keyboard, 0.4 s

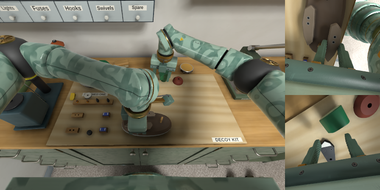R 95 445 432, 1 100 0, 97 -1 -23, 57. L -15 402 162, -1 100 0, 0 0 -100, 27. Base. Head 0 54. Camera 511, 0 81 59, 100 0 0

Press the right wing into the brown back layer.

L> d15 f13 s1 x13
